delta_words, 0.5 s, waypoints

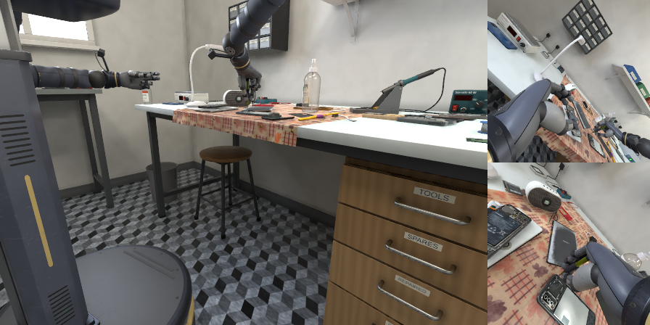R 15 39 1002, 8 99 14, 44 -16 88, 2, tips 15 38 123, 24 57 125, 6 53 124, -10 43 56, -22 42 51. L -383 -49 1109, 97 0 -24, -24 0 -97, 35, tips 15 -22 124, 24 -72 125, 6 -72 125, -10 -40 66, -22 -39 59. Base. Camera 856, 0 29 96, 100 0 0

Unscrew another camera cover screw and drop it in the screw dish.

R right 3 down 9 near 2 ccw 20 close 2t502516494i498490496m500496498r500500500l500500500 L right 1 down 1 away 1 tipaway 0 close 1t500500500i500500500m500500500r500500500l500500499 B500500500
